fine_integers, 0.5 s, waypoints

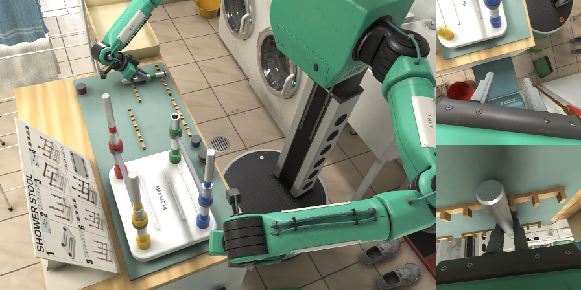R 433 -476 867, -69 14 -71, -19 -98 0, 16. L 642 362 1098, -19 -26 -95, -81 58 0, 50. Base. Camera 921 592 1906, -40 -48 -78, -82 56 8
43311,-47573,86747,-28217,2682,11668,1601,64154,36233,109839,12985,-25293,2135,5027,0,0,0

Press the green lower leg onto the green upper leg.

43901,-46264,89165,-29634,1105,9492,0,64173,36214,109831,12982,-25287,2149,5027,0,3,3
